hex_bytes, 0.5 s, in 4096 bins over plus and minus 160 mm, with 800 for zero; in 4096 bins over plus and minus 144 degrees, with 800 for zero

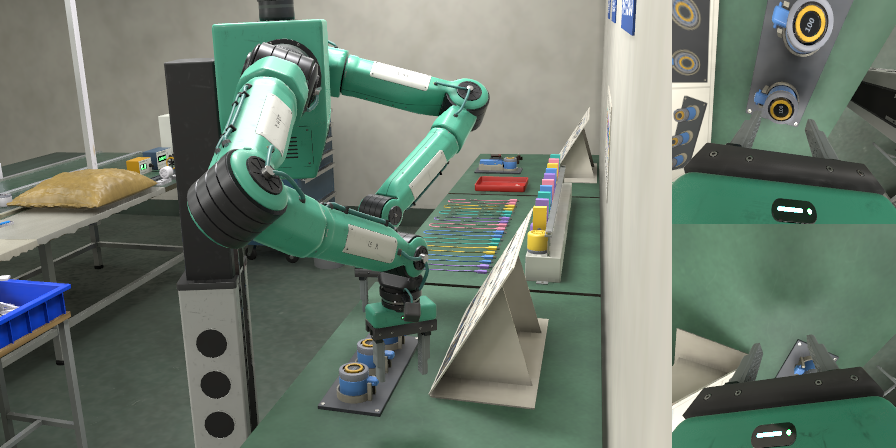R 85 574 1150, -1 100 1, -96 0 -29, 66. L 73 590 1486, 0 100 0, -98 -1 19, 66. Base. Camera 684, -1 26 97, 100 5 0

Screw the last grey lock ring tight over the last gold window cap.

8008008008008008006644C08677317FB7FB63B676800800800
